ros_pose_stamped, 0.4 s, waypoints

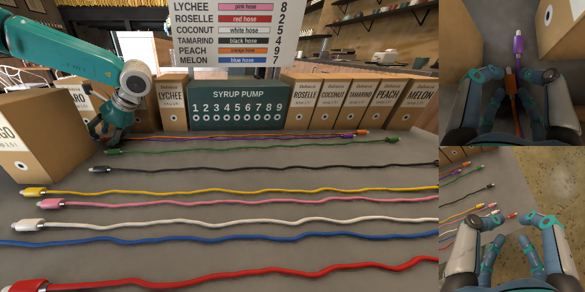R 468 -431 315, 59 6 -81, -49 -76 -42, 32, tips 0 -23 123, 23 0 123, 0 23 123, -23 0 123. L 365 539 21, -28 58 -76, 39 80 46, 32, tips 0 23 123, 23 0 123, 0 -23 123, -21 0 122. Base. Head 28 31. Camera 156 42 242, 75 40 -52, 47 -88 0
right_pose: {position: {x: 0.4676, y: -0.4308, z: 0.3150}, orientation: {x: -0.896, y: 0.317, z: -0.280, w: 0.134}}
right_gripper: {position: 0.0324}
right_thumb: {thumb_x: 0.0000, thumb_y: -0.0229, thumb_z: 0.1232}
right_index: {index_x: 0.0228, index_y: 0.0000, index_z: 0.1230}
right_middle: {middle_x: 0.0000, middle_y: 0.0228, middle_z: 0.1230}
right_ring: {ring_x: -0.0228, ring_y: 0.0000, ring_z: 0.1230}
left_pose: {position: {x: 0.3648, y: 0.5387, z: 0.0215}, orientation: {x: -0.151, y: -0.927, z: -0.282, w: 0.198}}
left_gripper: {position: 0.0325}
left_thumb: {thumb_x: 0.0000, thumb_y: 0.0233, thumb_z: 0.1228}
left_index: {index_x: 0.0231, index_y: 0.0000, index_z: 0.1230}
left_middle: {middle_x: 0.0000, middle_y: -0.0226, middle_z: 0.1232}
left_ring: {ring_x: -0.0206, ring_y: 0.0000, ring_z: 0.1224}
base: {forward: 0.0000, left: 0.0000, turn_left: 0.000}
head: {pan: 0.492, tilt: 0.549}

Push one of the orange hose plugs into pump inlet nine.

right_pose: {position: {x: 0.4681, y: -0.4301, z: 0.3148}, orientation: {x: -0.895, y: 0.317, z: -0.284, w: 0.136}}
right_gripper: {position: 0.0323}
right_thumb: {thumb_x: 0.0000, thumb_y: -0.0230, thumb_z: 0.1227}
right_index: {index_x: 0.0231, index_y: 0.0000, index_z: 0.1231}
right_middle: {middle_x: 0.0000, middle_y: 0.0231, middle_z: 0.1231}
right_ring: {ring_x: -0.0231, ring_y: 0.0000, ring_z: 0.1231}
left_pose: {position: {x: 0.3637, y: 0.5387, z: 0.0199}, orientation: {x: -0.152, y: -0.926, z: -0.281, w: 0.199}}
left_gripper: {position: 0.0239}
left_thumb: {thumb_x: 0.0000, thumb_y: 0.0193, thumb_z: 0.1228}
left_index: {index_x: 0.0181, index_y: 0.0000, index_z: 0.1230}
left_middle: {middle_x: 0.0000, middle_y: -0.0176, middle_z: 0.1232}
left_ring: {ring_x: -0.0177, ring_y: 0.0000, ring_z: 0.1233}
base: {forward: -0.0003, left: 0.0001, turn_left: -0.001}
head: {pan: 0.489, tilt: 0.547}
